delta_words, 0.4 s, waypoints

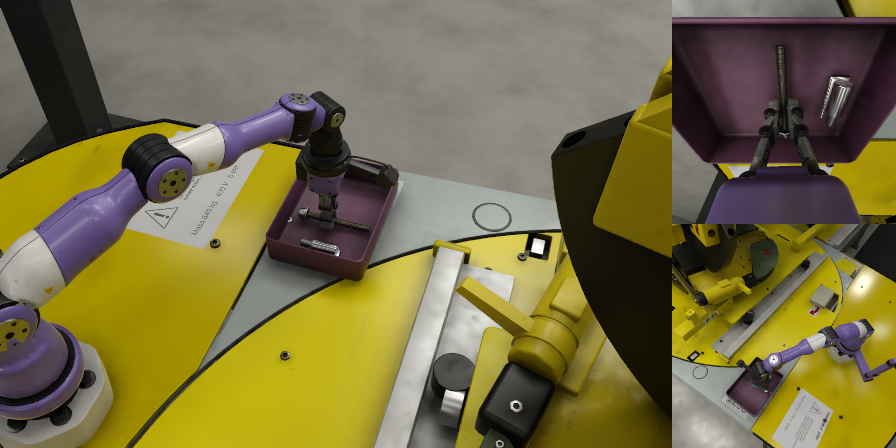R -26 828 744, 0 100 0, -28 0 -96, 8. Camera 850, -1 75 66, 100 2 0

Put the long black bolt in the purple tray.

R down 2 tipaway 0 open 15
